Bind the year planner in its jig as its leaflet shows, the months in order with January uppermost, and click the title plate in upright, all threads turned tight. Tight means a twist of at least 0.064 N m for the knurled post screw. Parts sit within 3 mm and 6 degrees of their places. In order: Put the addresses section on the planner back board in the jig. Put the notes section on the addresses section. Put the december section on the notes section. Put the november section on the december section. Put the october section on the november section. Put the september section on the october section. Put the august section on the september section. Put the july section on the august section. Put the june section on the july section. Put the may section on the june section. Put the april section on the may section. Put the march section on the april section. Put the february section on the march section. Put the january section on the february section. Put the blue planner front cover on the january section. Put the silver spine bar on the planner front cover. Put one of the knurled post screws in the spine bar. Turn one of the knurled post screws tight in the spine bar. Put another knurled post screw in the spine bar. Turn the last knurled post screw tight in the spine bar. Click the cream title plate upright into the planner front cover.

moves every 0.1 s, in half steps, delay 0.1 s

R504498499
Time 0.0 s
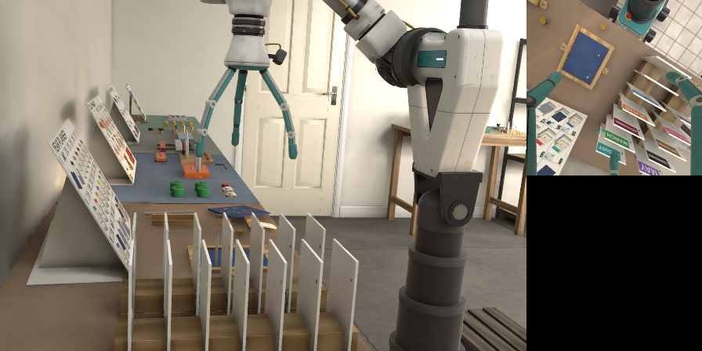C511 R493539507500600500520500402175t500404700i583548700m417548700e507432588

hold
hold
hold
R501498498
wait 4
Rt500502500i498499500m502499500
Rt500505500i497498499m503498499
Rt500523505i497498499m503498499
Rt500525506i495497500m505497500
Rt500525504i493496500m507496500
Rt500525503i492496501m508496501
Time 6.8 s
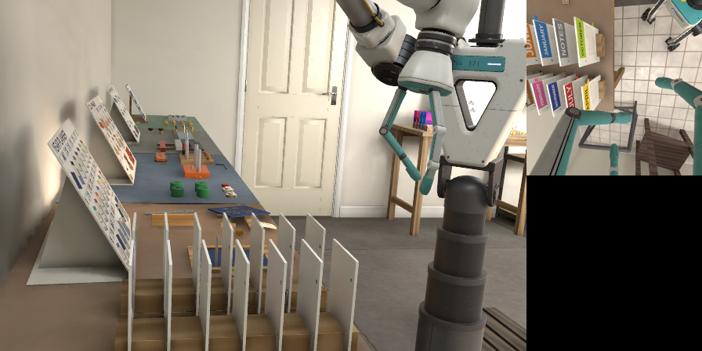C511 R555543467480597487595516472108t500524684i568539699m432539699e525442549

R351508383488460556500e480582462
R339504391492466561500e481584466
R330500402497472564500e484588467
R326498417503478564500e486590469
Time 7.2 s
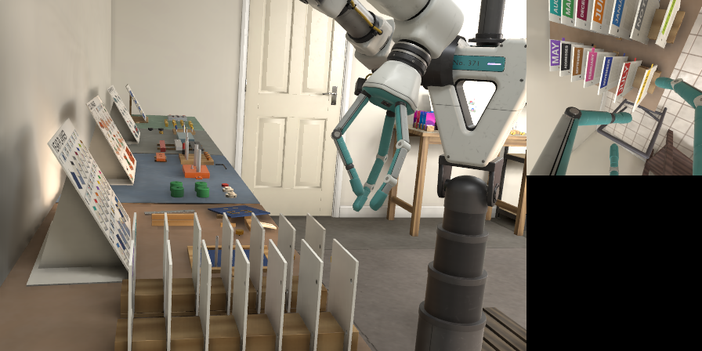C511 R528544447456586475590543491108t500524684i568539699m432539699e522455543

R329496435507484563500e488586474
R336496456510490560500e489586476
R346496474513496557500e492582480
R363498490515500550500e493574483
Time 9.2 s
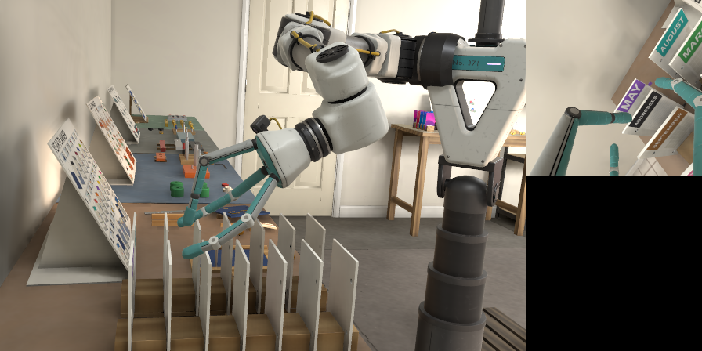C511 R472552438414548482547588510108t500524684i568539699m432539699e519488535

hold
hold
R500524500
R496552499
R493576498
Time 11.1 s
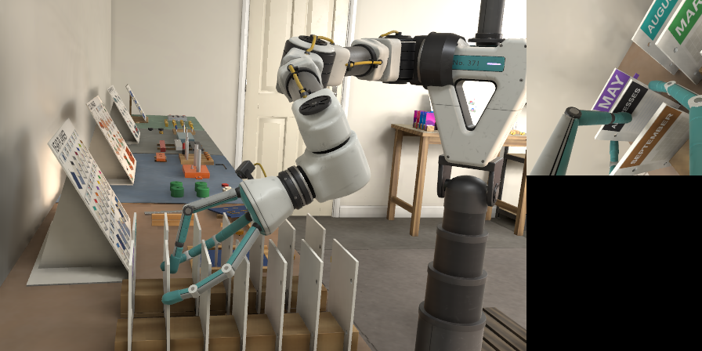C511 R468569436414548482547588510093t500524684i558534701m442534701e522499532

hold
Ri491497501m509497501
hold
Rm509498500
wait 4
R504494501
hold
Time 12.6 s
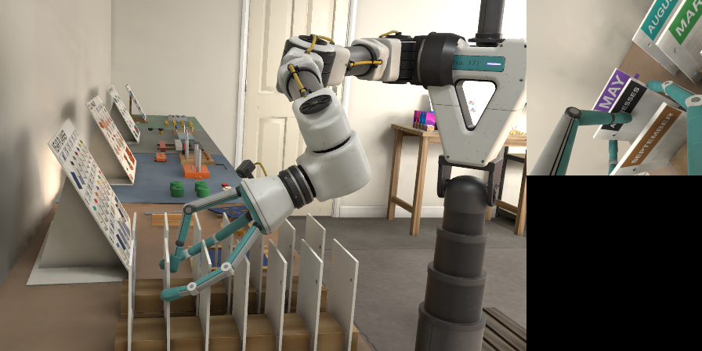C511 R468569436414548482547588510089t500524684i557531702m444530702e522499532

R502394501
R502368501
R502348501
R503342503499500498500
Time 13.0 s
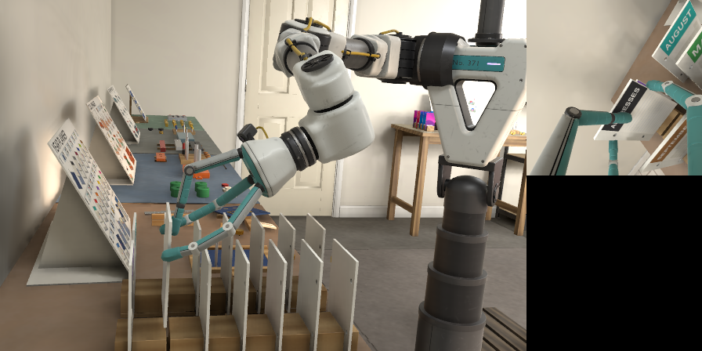C511 R468552436414548482547588510089t500524684i557531702m444530702e520491534

R503344516500500494500
R500358534502500487500
R495402566505502475500
R490452597508502464500
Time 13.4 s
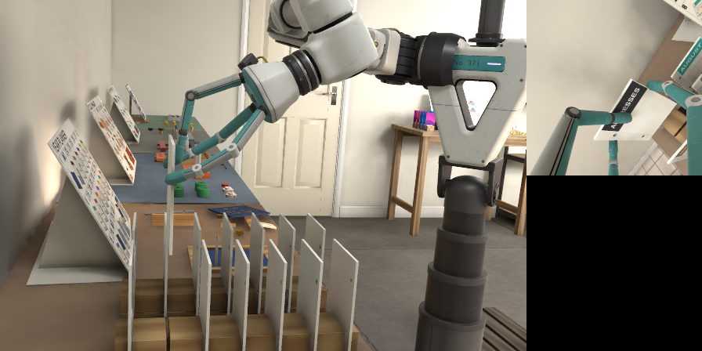C511 R468528440417552482551585511089t500524684i557531702m444530702e516478539

R488490617510500457500
R486506626511500453500
R489514627512500450500
R491516628512500450500e439510607
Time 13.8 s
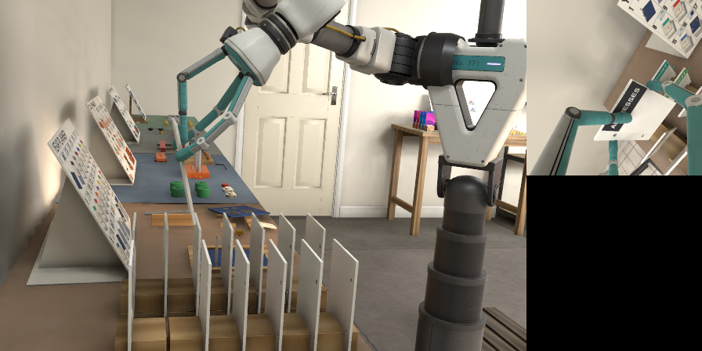C511 R466527459432571485570570514089t500524684i557531702m444530702e504473555

R491518628512500450500e446514609
R489520629510502451500e452518603
R491520626510502451500
R491524626510500451500
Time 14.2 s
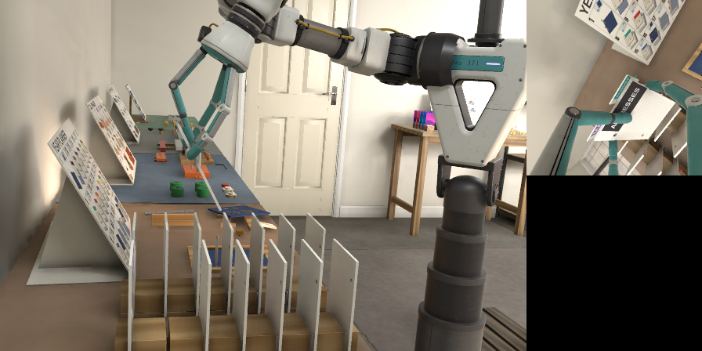C511 R465532480454588490586547518089t500524684i557530702m444530702e494475574

R491526626512500450500
R492530624512500450500
R496540616512500450500
R499554605510500451500
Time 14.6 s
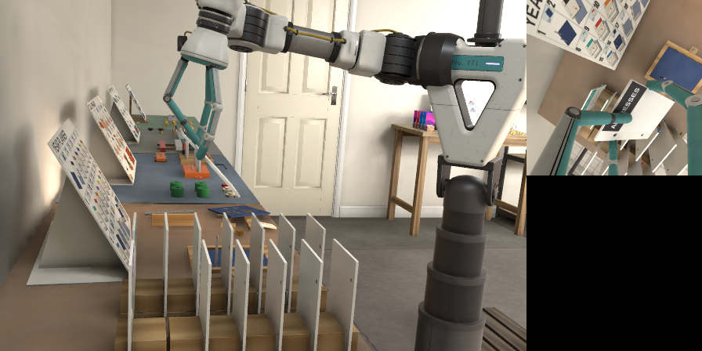C511 R465538501481598496596520520089t500524684i557530702m444530702e489480590

R502570594510500451500
R504584582510500451500
R508598573512500450500
R510608566512502450500
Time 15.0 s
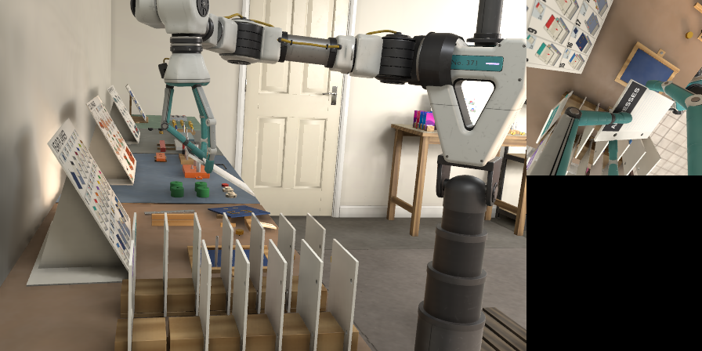C511 R467550517509600502597491521089t500524684i557530702m444530702e487487600

R511614562510502451500
R514618559511500453500
R514620560511500453500
R517618555509500455500
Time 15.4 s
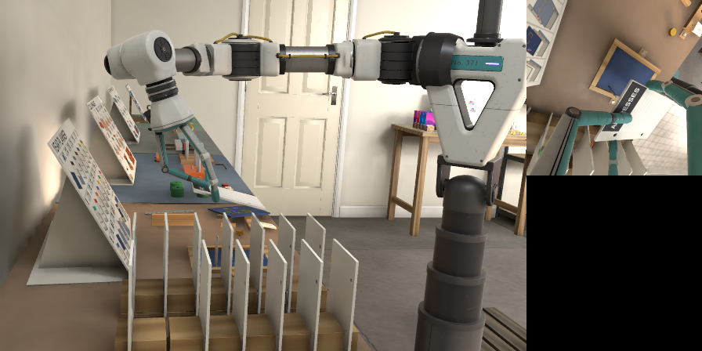C511 R470569528537593508591463519089t500524684i557530702m444530702e487498602

R513602542506500467500
R510582526
R508550512502500493500
hold
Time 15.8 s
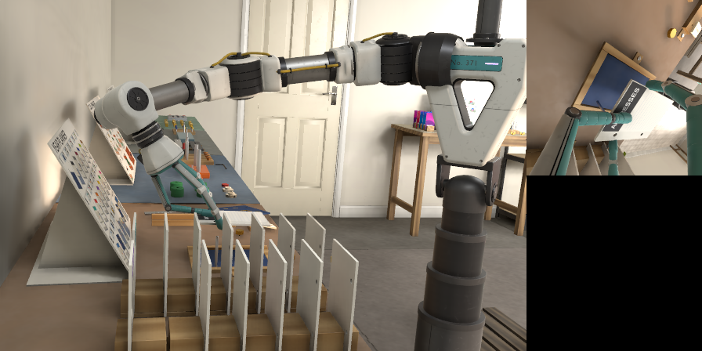C511 R473586534553584511582446517089t500524684i557530702m444530702e488508598

hold
hold
hold
R509506501499500504500
R511514501500498506500
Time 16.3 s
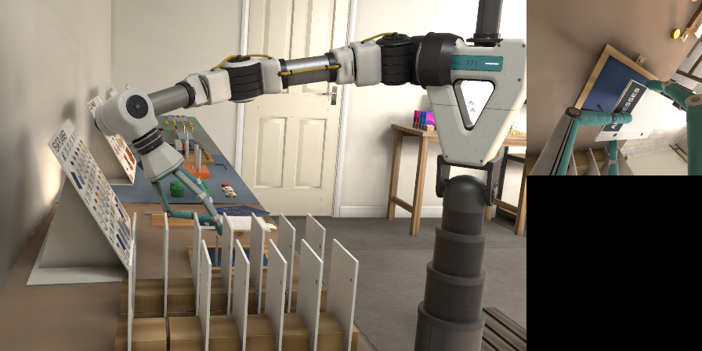C511 R473588535553584511582446517089t500524684i557530702m444530702e488510597

R511518503
R507514502
R505508503
R503504503
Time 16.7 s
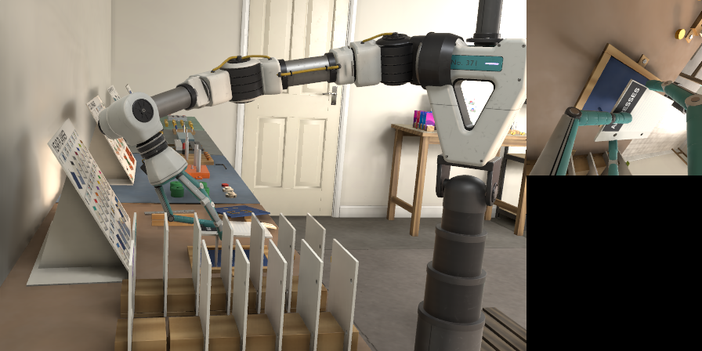C511 R474591535551585512583448518089t500524684i557530702m444530702e488510599

hold
R501498502
R500498500
R502498499
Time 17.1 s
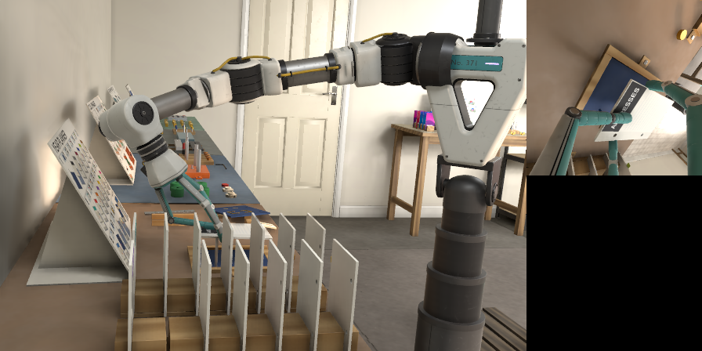C511 R474591535551585512583448518089t500524684i557530702m444530702e488511599

R503498497
hold
R506498498
R506498500
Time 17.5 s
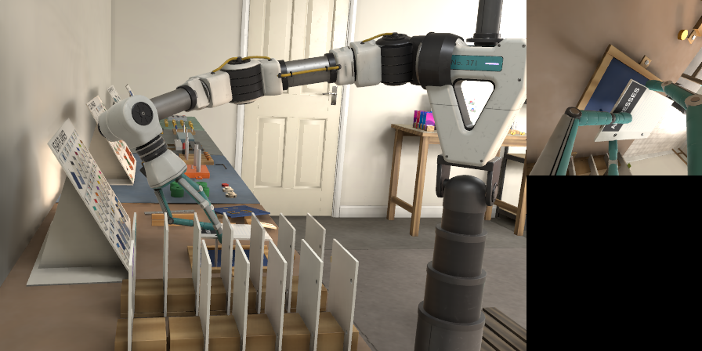C511 R474592535551585512583448518089t500524684i557530702m444530702e488511598

R507498502
hold
R505500503
hold
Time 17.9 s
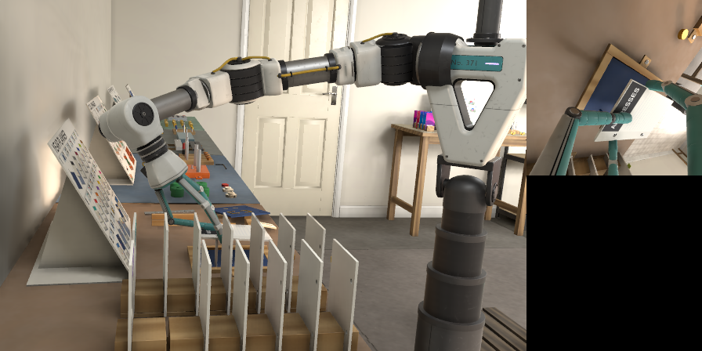C511 R474592535551585512583448518089t500524684i557530702m444530702e488511598

R502500501
hold
R502498501
hold
hold
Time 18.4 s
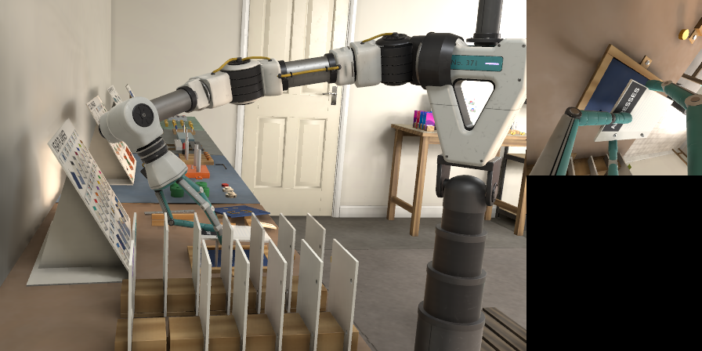C511 R474592535551585512583448518089t500524684i557530702m444530702e488511598

R504504501
R504512501
R504520501
R504522501
R504522501
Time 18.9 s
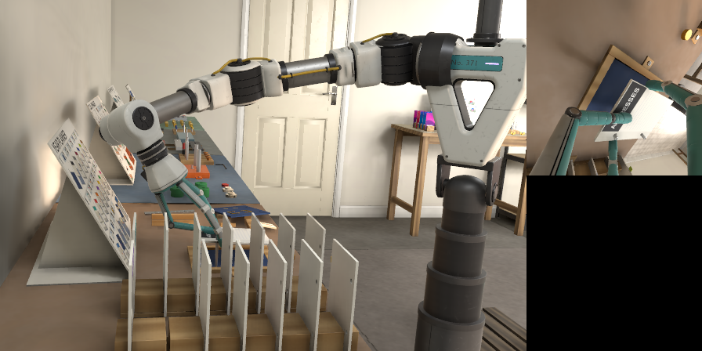C511 R474594535551585512583448518089t500524684i557530702m444530702e489512598

R504520501
R502520501
R502520501
R502520501
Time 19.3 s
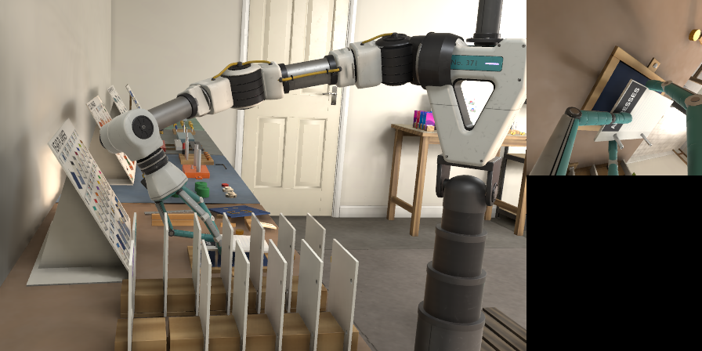C511 R474598535551585512583448518089t500524684i557530702m444530702e489514597

R502522501
R504522501
R504520501
R504512501
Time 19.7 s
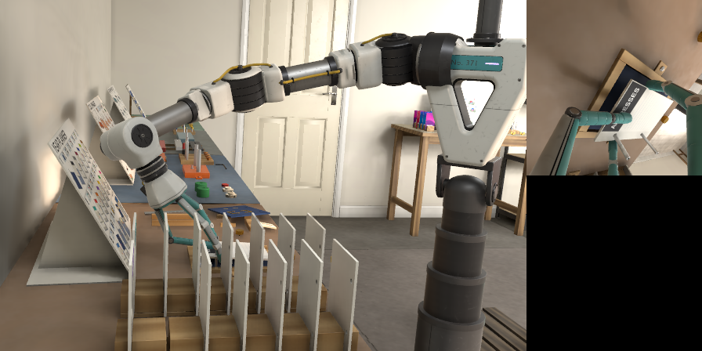C511 R474603535551585512583448517089t500524684i557530702m444530702e490516596

hold
Rt500499500
hold
Rt500498501
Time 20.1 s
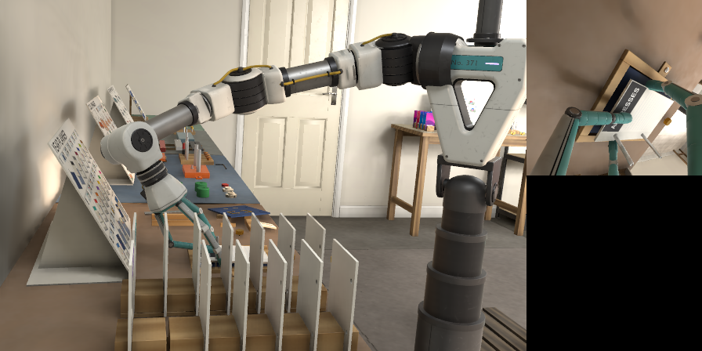C511 R474604535551585511583448518089t500524684i557530702m444530701e490517595

hold
Rt500498502i509505499m491505499
Ri511506498m489506498
Ri511506498
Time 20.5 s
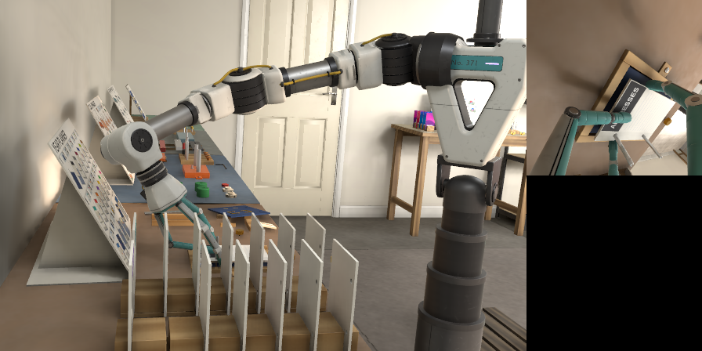C511 R474604535551585511583448518089t500523684i558530702m443531701e490517595

Rt500501499i508505499m493505499
Ri503504500
Ri500502500m499502500
Ri498501499
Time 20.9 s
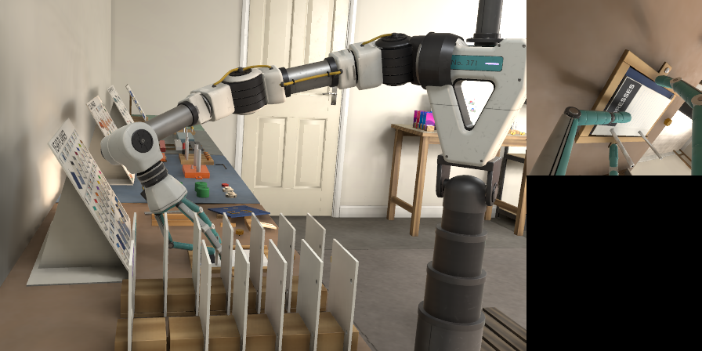C511 R474605535551585512583448518108t500523684i569539700m431539700e490517595

Rm501500500
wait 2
R504456501
R504414501501500502500e488458516
R511378495499500509500
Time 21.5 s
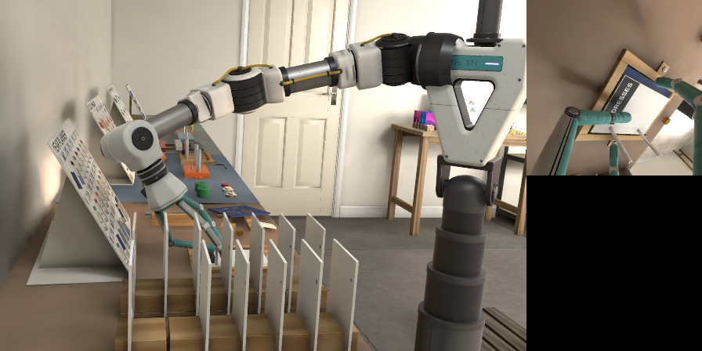C511 R474602535551585512583448518107t500523684i568539700m432539700e490516596

R519368488497500518500
R531378478494500529500
R539392469493500538500
R544406466490500543500
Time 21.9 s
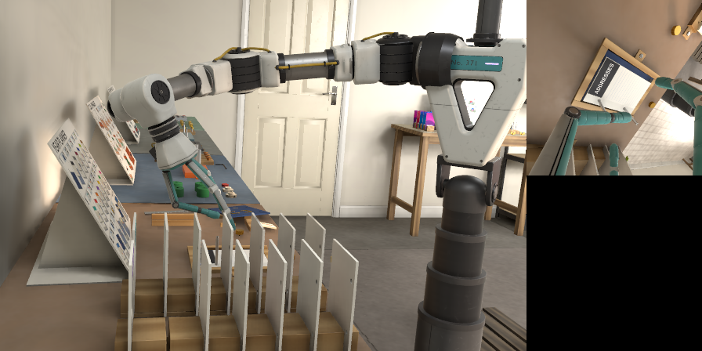C511 R476582532540591510589458519107t500523684i568539699m432539700e487505604

R548414464489500545500
R550420464489500545500
R551422463489500545500
R553428461489500545500
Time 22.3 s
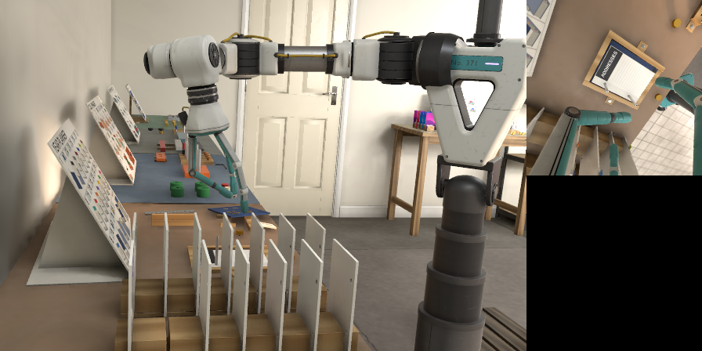C511 R482569526515599504597484520107t500523684i568539699m432539700e486497610

R552434459489500547500
R554444458491500547500
R555452456491500547500e500468460
R557460453491500547500
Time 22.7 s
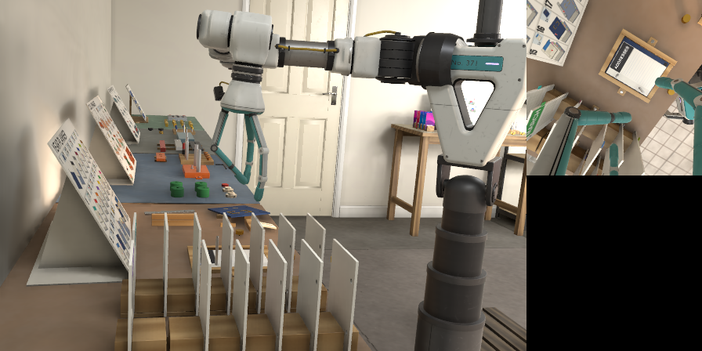C511 R489558519488599499597512520107t500523684i568539699m432539700e486491608

R558468451489500547500
R559478448489498547500
R561486446489498547500
R563492445489500547500
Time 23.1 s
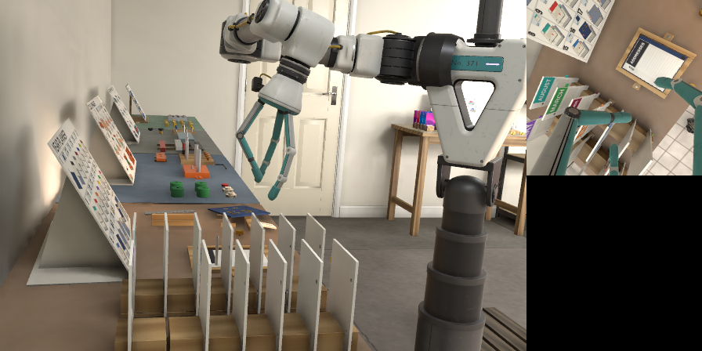C511 R496553510462592493590539519107t500523684i568539699m432539700e487487597

R562496443489500547500
R564498443489500547500e534482381
R564502443489500547500
R564504443489500547500
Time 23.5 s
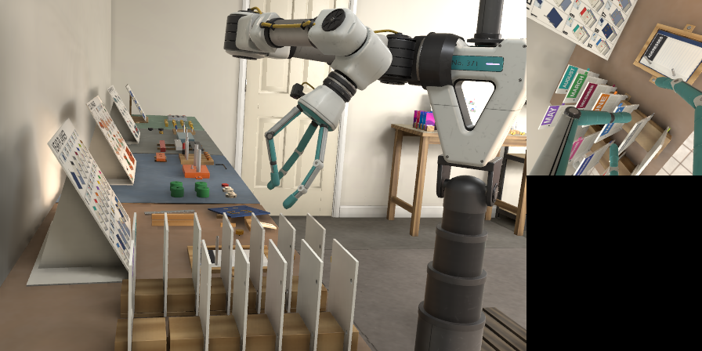C511 R504552500439578488576563516107t500523684i568539699m432539700e491484578

R564506443489500547500
R562508443489500547500e605422353
R559506446489498545500e620410359
R541500462492498534500e595422402
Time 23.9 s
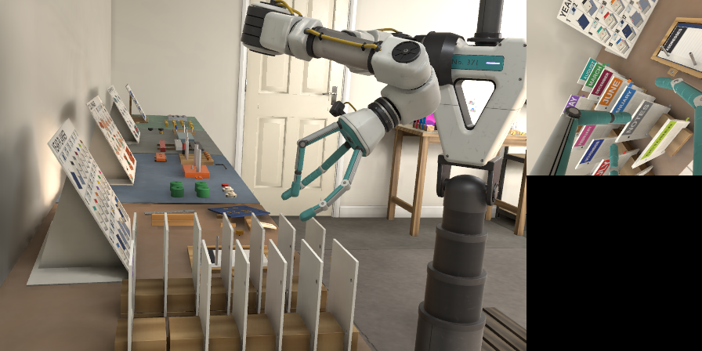C511 R513553490420558484557581512107t500523684i568539699m432539700e503482555

hold
R505498496
hold
hold
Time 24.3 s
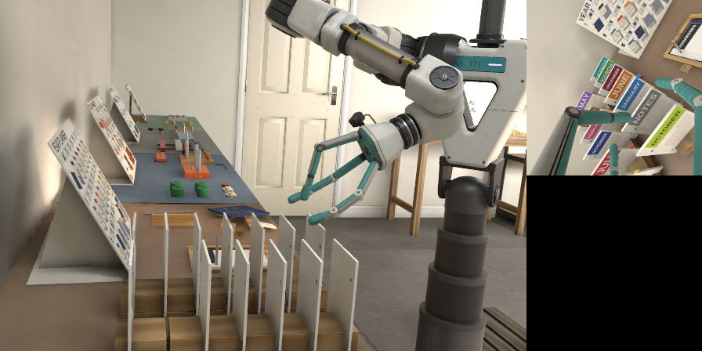C511 R516552486414548482547588510107t500523684i568539699m432539700e515472542

hold
R500524500e513500488
R496552499500502500500e517508480
R491574499
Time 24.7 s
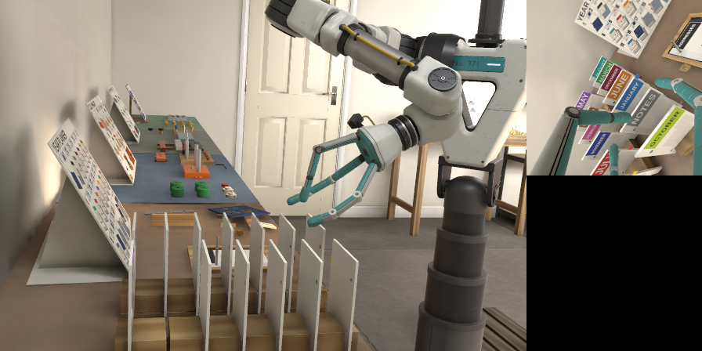C511 R516554486414548482547587510107t500523684i568539699m432539700e515472542

R489578499
R480566498
R476546497
R480524498
